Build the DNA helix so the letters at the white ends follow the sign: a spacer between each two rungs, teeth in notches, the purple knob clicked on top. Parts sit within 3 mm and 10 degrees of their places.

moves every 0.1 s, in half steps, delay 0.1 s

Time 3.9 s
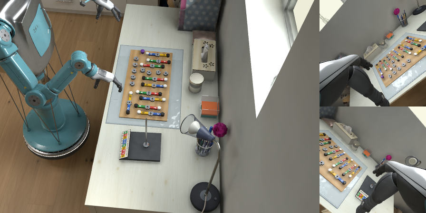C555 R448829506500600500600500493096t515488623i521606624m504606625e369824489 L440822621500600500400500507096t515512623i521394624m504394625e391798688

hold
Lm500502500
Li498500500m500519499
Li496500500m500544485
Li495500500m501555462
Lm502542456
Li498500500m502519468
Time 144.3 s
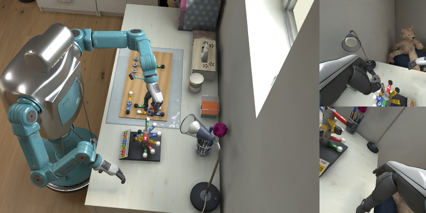C555 R455878414500600500594500465096t515488623i521606624m504606625e377875414 L498826470471591469428501570013t516471624i516433625m506455563e480810569

L483522488500498500500
L487522491
L493522495
L496522497
L500522500
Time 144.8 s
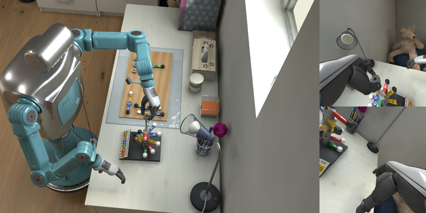C555 R455878414500600500594500465096t515488623i521606624m504606625e377875414 L494831468471591469427501569013t516471624i516433625m506455563e480813568

L500522500
L500530500
L500542500
L501562502e499528512
L500580500e497536513
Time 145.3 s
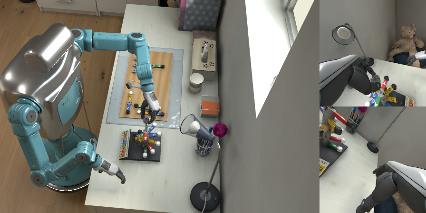C555 R455878414500600500594500465096t515488623i521606624m504606625e377875414 L494840468471591469427501569013t516471624i516433625m506455563e480817569

L500584500
L500576500
L500554500
L500534500
L500520500
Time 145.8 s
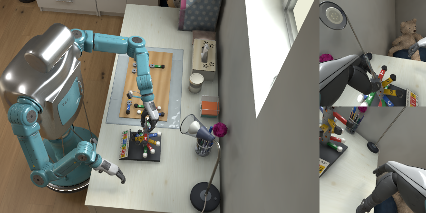C555 R455878414500600500594500465096t515488623i521606624m504606625e377876414 L494858468471591469428500569013t516471624i516433625m506455563e479826571

L500514500
hold
L500502500
hold
hold
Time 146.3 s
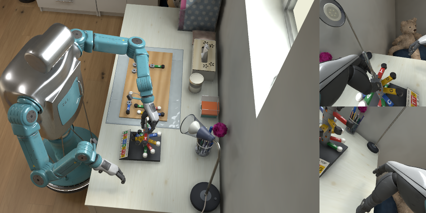C555 R455878414500600500594500465096t515488623i521606624m504606625e377876414 L494860468471591469427501569013t516471624i516433625m506455563e479828571

Lt501491498i501509498
Lt500501500i500501500
Li500499500
Lt500501500i500498500
Lt500501500i500498500
Lt500502500i500498500
Lt500503500i500497500
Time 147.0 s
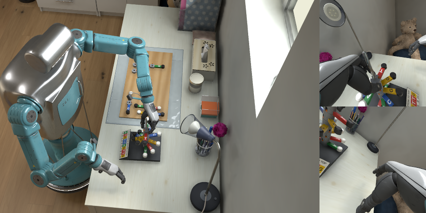C555 R455878414500600500594500465096t515488623i521606624m504606625e377876414 L494860468471591469427501569017t516474624i516430625m506455563e479828571

Lt500504500i500498500m500501502
Lm500501506
Lt499503500i499500500
L504490503t499500500i499501500m500500506
L508470507m500500506
L518458522
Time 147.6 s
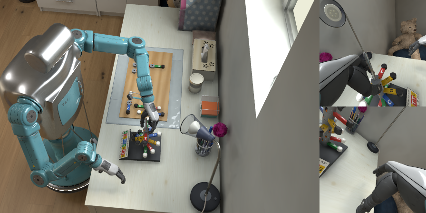C555 R455878414500600500594500465096t515488623i521606624m504606625e377876414 L495859468471591469427500569021t515478624i515428625m506456570e479828571

L530460543
L526480565
L503506583m500500501e488498580
L479530593
L465542595501498502500
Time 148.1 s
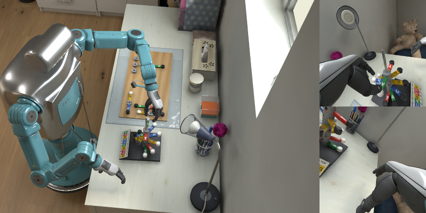C555 R455878414500600500594500465096t515488623i521606624m504606625e377876414 L498854483472591469427501569020t515477624i515428625m506456574e478825583

L459546594
L457548593
L457548593500500500500
L457548593
L457548593
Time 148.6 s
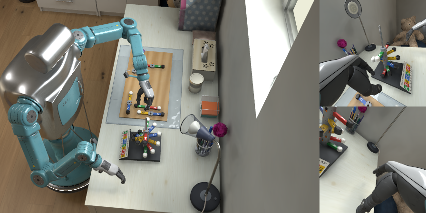C555 R455878414500600500594500465096t515488623i521606624m504606625e378876414 L488866508472591468426501568020t515477624i515428625m506456574e467828608

L457548593501500502500
L458550587
L460552582
L462558572
L466566562
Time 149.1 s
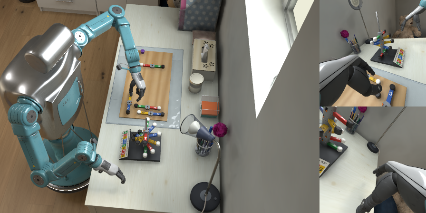C555 R455878414500600500594500465096t515488623i521606624m504606625e378876414 L477879530472591468426501568020t515477624i515428625m506456574e449824628

L474564542
L484558521
L490540507
L496518500
L500504500
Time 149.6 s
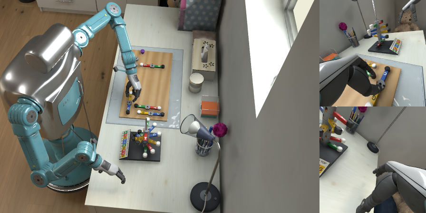C555 R455878414500600500594500465096t515488623i521606624m504606625e378876414 L472893538472591468426500568020t515477624i515428625m506456574e442823633

hold
hold
L495516494500498500500
L490530489
L490536489500500500500
L495530494t500498500i500503500
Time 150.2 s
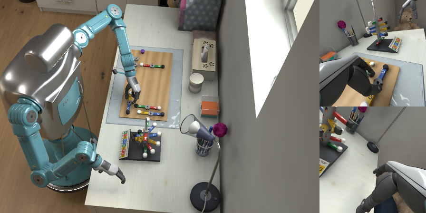C555 R455878414500600500594500465096t515488623i521606624m504606625e378876414 L471897537472591468426500567020t515477624i515428625m506456574e443825632

L498520496t500496500i500505500
L500510500t500496500i500505500
Lt500496500i500505500
Lt500499500i500503500
Lt500494499i501508498m500500498
Lt501488497i502513496m500500497
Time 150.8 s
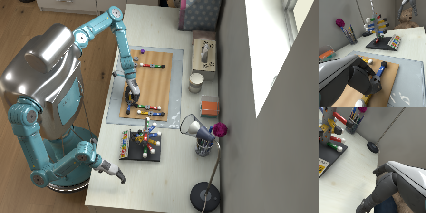C555 R455878414500600500594500465096t515488623i521606624m504606625e378876414 L470900536472591468426500567015t515474624i515432626m506456574e444828631

Lt501486496i502514496m500500497
L500490500t501484496i502514496m500500497
L500468500i501515496m500500497
L505444497500498500500t501484496m500500497
L511428490500496500500m500500497
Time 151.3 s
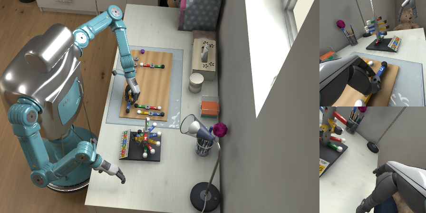C555 R455878414500600500594500465096t515488623i521606624m504606625e378876414 L470896536472591469426500567013t515473624i516434625m506456569e444827631

L524422477500494500500t501483495i502516495m500500497
L540420463500490500500m500500497e526494485
L551420450500484500500e543502470
L555418444500482500500t502483495i503517494m500500497
L551418441500480500500t502482495i503518494m500499498
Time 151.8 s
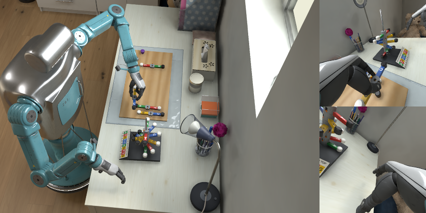C555 R455877414500600500594500465096t515488623i521606624m504606625e377875414 L479876527475591466420500560013t515473624i515434625m506456565e448824629

L544414440500478500500m500499498
L533408439500478500500
L522404440500478500500t502481494i503519494
L511404441499476498500e558476431
L500402442499476498500e555464426
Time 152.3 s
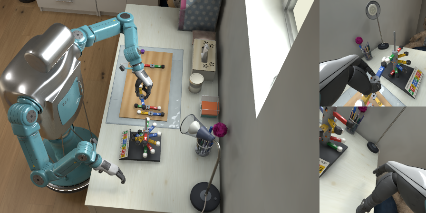C555 R455878414500600500594500465096t515488623i521606624m504606625e377875414 L488852512481591462410500543013t515473624i515434625m506455563e463824614

L494404438500476500500
L493410432500476500500
L500426422500476500500
L510442412500478500500
L520462405500480500500
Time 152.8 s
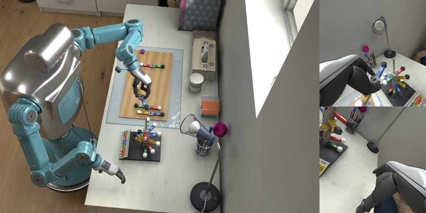C555 R455878414500600500594500465096t515488623i521606624m504606625e377875414 L488830494490591459403500523013t515473624i515434625m506455563e477814591

L527478404499482498500e514470393
L527492415499484498500e506478412
L522498436499488498500
L515502462
L508502485
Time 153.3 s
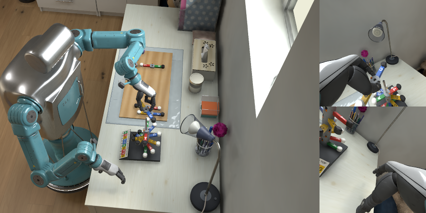C555 R455878414500600500594500465096t515488623i521606624m504606625e378876414 L494826473496591458400500509013t515473624i515434625m506455563e480807565

hold
hold
hold
L497506490498498501500
L497512479
L497518477500498500500
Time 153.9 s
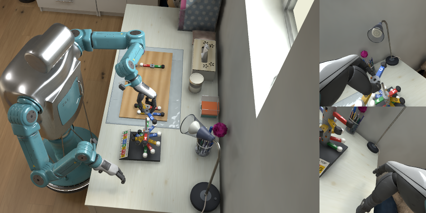C555 R455877414500600500594500465096t515488623i521606624m504606625e377876414 L495827471497590458400500509013t515473624i515434625m506455563e480808563

L497520481
L497520490
L500520496
L499520498
L500522500
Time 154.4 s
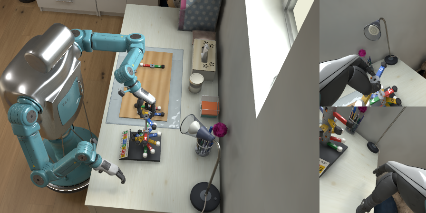C555 R455878414500600500594500465096t515488623i521606624m504606625e377876414 L494831467497590458400500508013t515473624i515434625m506455563e480810560

L500526500t500481495
L501534502
L500552500
L500570500e500532509
L500576500
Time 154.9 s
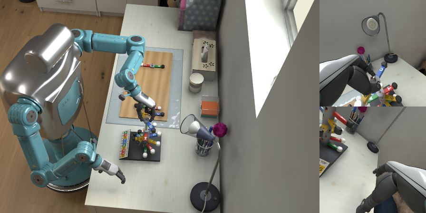C555 R455877414500600500594500465096t515488623i521606624m504606625e377876414 L494840467497590458400500508013t514473624i515434625m506455563e480815560

L500568500t503481494
L500550500
L500530500
L500518500
L500514500
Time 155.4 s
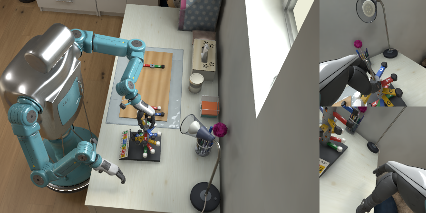C555 R455878414500600500594500465096t515488623i521606624m504606625e377876414 L494855467497590457400500508013t514473624i515434625m506455563e480823562

L500508500
hold
hold
Lt501490498i502510498
Lt499500500i500501500
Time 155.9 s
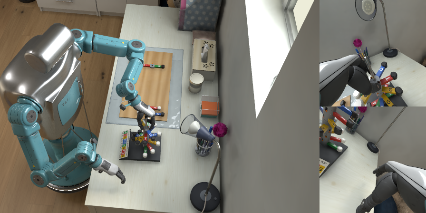C555 R455878414500600500594500465096t515488623i521606624m504606625e377876414 L494857467497590457400500508013t514473624i515434625m506455563e480824562

Lt500501500i500499500
Lt500502500i500499500
Lt500502500i500498500
Lt500502500i500498500
Lt501504500i500495500m500501504
L500500500i500496500m500501506
Lm500500506
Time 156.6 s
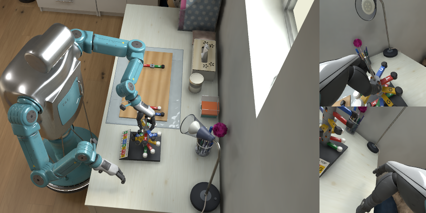C555 R455878414500600500594500465096t515488623i521606624m504606625e377876414 L494857467497590458400500508019t514477624i515430626m506455563e480824562

Lm500500506
L500488504m500500506
L501470511m500500502
L503458530m500500502
L506460557m500500502e503474552
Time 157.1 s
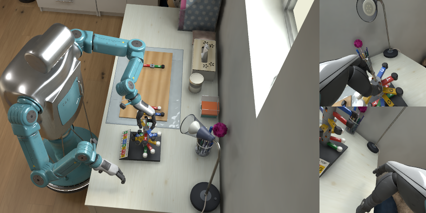C555 R455878414500600500594500465096t515488623i521606624m504606625e377876414 L494854468497590457400500508023t515479624i515427626m506456573e480823563

L509474582m500500502e500482580
L510494598500502500500e491496600
L513512607501504502500e481508614
L515520611501506502500e470510620
L515524613500506500500e457508621
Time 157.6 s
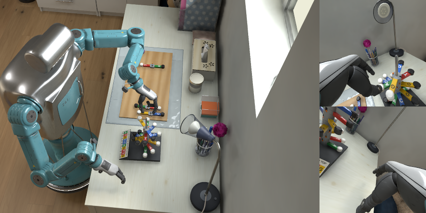C555 R455878414500600500594500465096t515488623i521606624m504606625e377876414 L497850489497590457400500509023t515479624i515427626m506456574e478820584

L511528613502506499500e447504620
L509526614500506500500
L505528614501506502500
L503526615501506502500
L498526614500506500500
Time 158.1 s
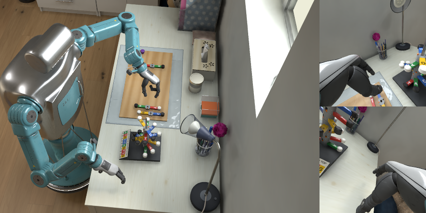C555 R455878414500600500594500465096t515488623i521606624m504606625e378876414 L499856518494590458401500515023t515479624i515427626m506456574e464821615

L496526614500506500500
L494528614502506499500
L489528614503506501500
L487528614501506502500
L484526613500506500500
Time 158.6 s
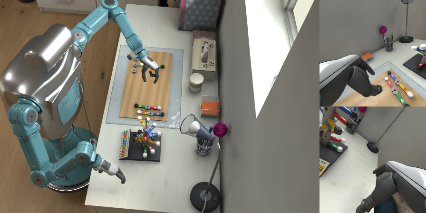C555 R455878414500600500594500465096t515488623i521606624m504606625e378876414 L498863548492591459402501520023t515479624i515427626m506456574e439815635

L480526613500506500500e409466529
L477526612500506500500
L474526611500506500500
L472528610501506502500
L469526609500506500500
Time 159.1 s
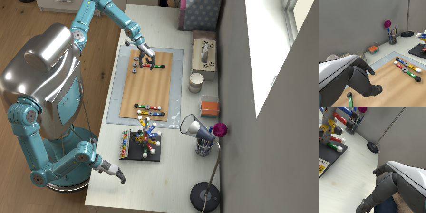C555 R455877414500600500594500465096t515488623i521606624m504606625e377875414 L493870577490590458403501525023t515479624i515427626m506456574e416806642

L466524608502506499500e437518504
L464526609502508499500
L467528605500508500500
L467532601500506500500
L469542591501506502500
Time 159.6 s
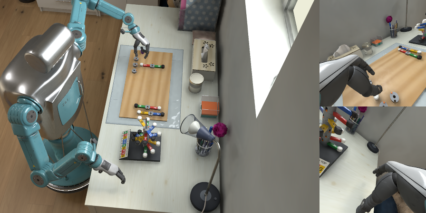C555 R455878414500600500594500465096t515488623i521606624m504606625e377876414 L484877606488590459404501530023t515479624i515427626m506456574e401810643

L472554579
L480560554503504501500
L487558529
L493542508
L496520502
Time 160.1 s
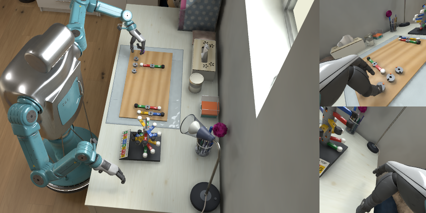C555 R455878414500600500594500465096t515488623i521606624m504606625e377876414 L478890623486590460406500533023t515479624i515427626m506456574e399817643

hold
hold
L498516492
L497530486
L498534487
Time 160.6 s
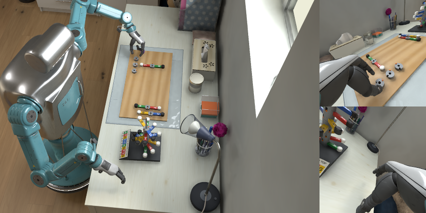C555 R455878414500600500594500465096t515488623i521606624m504606625e377876414 L477894623486591460406500533023t515479624i515427626m506456574e400818643

L499530494t500497500i500504500
L500520496t500495500i500506500
L499510498i500506500
L500504500t500496500i500506500
Lt500496500
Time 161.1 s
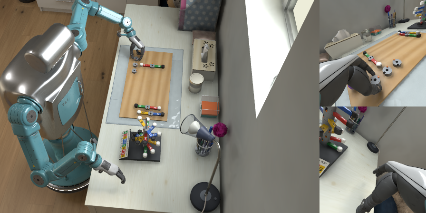C555 R455878414500600500594500465096t515488623i521606624m504606625e377876414 L477900621486591460406500533016t515475624i515432626m506456574e402821643

Li501505499
Lt501490498i502511497m500500498
Lt501483495i503518494m500500497
L500488500t501481494i502519494m500500497
L500466500t501480494i502520493m500500497
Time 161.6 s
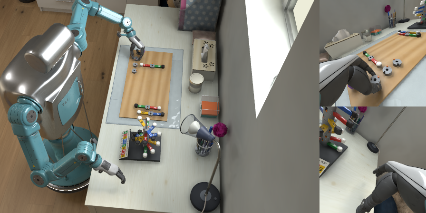C555 R455878414500600500594500465096t515488623i521606624m504606625e377876414 L477900621486591460406500533013t515474624i516435625m507456572e402821643

L501446488m500500497
L505436469500502500500m500500497
L512434443t502480494m500500497
L519440421498504501500
L520446405m500500497
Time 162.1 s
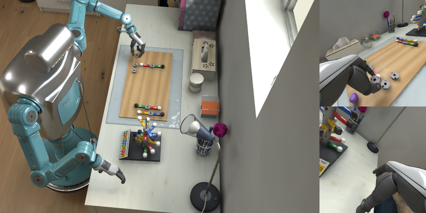C555 R455878414500600500594500465096t515488623i521606624m504606625e377876414 L479886613486591461406500534013t515473624i515435625m507456568e399814643

L521450398499504498500
L520452396m500500497
L521452398500504500500
L521450398
L519450397498502501500m500499499
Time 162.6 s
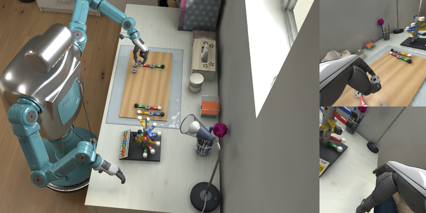C555 R455878414500600500594500465096t515488623i521606624m504606625e377876414 L484873587484591461407500537013t515473624i515435625m507456564e407806643

L518450395497502499500e554508496
L519452397497504499500
L519450397
L516452396498502501500
L516450396500502500500
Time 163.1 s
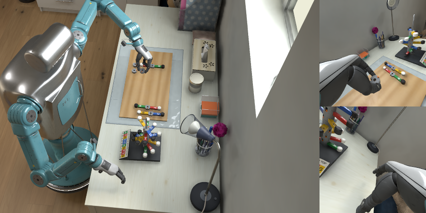C555 R455878414500600500594500465096t515488623i521606624m504606625e377875414 L488860560484591461408500540013t515473624i515435625m507455563e422807641

L516450396500502500500
L514452397498502501500
L511452396498504501500
L511450396
L511450396499504498500
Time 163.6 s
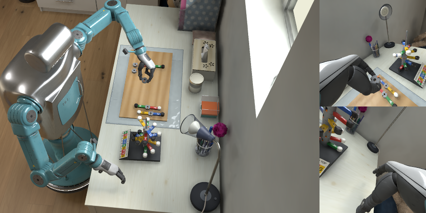C555 R455878414500600500594500465096t515488623i521606624m504606625e377875414 L492847533482591462410500543013t515473624i515435625m507455563e447816630

L509452395e588502412
L506452394500504500500
L506452394
L507452396500502500500
L507454396499504498500
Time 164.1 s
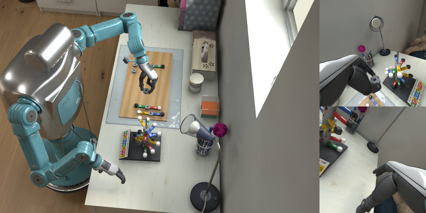C555 R455878414500600500594500465096t515488623i521606624m504606625e377875414 L494835506481591462411500545013t515473624i515435625m507455563e470817606

L506456394
L506464394e530472398
L510478397500502500500e521474403
L509490411
L508498431497502499500
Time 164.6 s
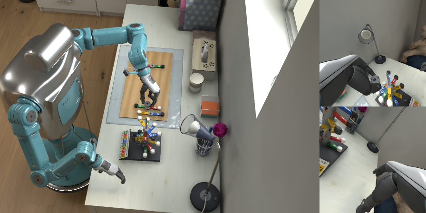C555 R455878414500600500594500465096t515488623i521606624m504606625e377875414 L496826479480591463412500547013t515473624i515435625m507455563e480810579

L505500460
L503502483
L501502497500500500500
hold
hold
L494506492
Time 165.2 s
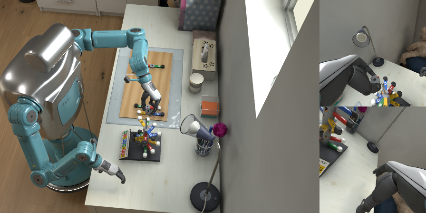C555 R455878414500600500594500465096t515488623i521606624m504606625e377876414 L497826471480591463412500548013t515473624i515435625m507455563e480810570

L490512485
L488518479
L491520482
L495520489
L498520496
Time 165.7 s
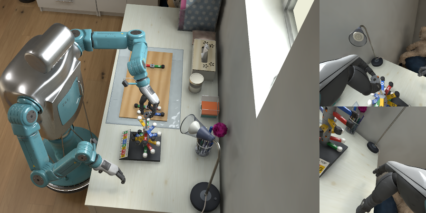C555 R455878414500600500594500465096t515488623i521606624m504606625e377876414 L495829468480591463412500548013t515473624i515435625m507455563e480811567

L500520500
L500520500
L500524500
L500528500
L500544500500502500500
